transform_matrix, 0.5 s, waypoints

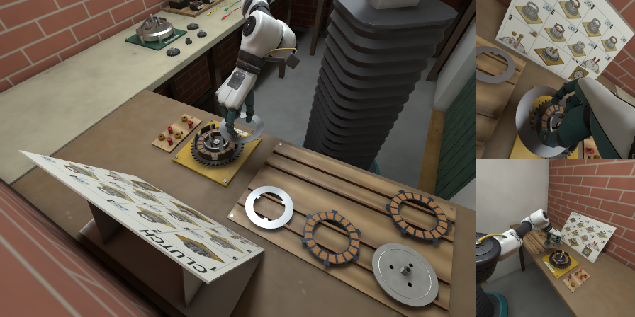R 418 -574 123, 0 0 -100, 69 -73 0, 28, tips 17 13 125, 22 77 125, 6 35 76, -9 33 67, -20 32 66. Base. Camera 903 -588 558, -65 0 -76, 7 100 -6
matrix: 0.728 0.685 0.002 0.418 0.685 -0.728 -0.003 -0.574 0.000 0.004 -1.000 0.123; gripper: 0.028; thumb: 0.017 0.013 0.125; index: 0.022 0.077 0.125; middle: 0.006 0.035 0.076; ring: -0.009 0.033 0.067; little: -0.020 0.032 0.066
base: 0.000 0.000 0.000

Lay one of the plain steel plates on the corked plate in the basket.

matrix: 0.934 0.358 0.004 0.388 0.358 -0.934 -0.001 -0.627 0.003 0.003 -1.000 0.123; gripper: 0.060; thumb: 0.016 -0.009 0.123; index: 0.022 0.098 0.124; ring: -0.009 0.033 0.068; little: -0.018 0.033 0.066
